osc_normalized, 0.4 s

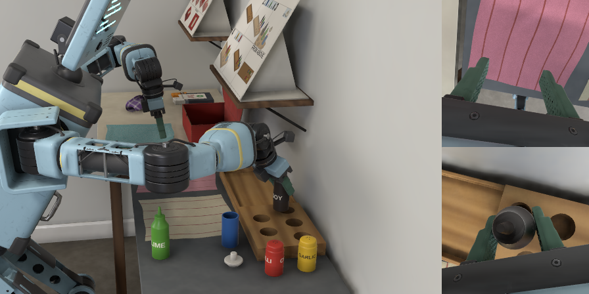R 689 -178 111, 49 27 -83, 47 -88 -1, 43. L 392 231 147, 18 1 -98, 0 -100 -1, 66. Base. Camera 259 -1633 798, 16 92 -35, 99 -17 1

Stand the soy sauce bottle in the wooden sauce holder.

[0.097, 0.055, -0.068, 0.000, 0.000, 0.000, 0.39, 0.000, 0.000, 0.000, 0.000, 0.000, 0.000, -0.21, 0.000, 0.000, 0.000]
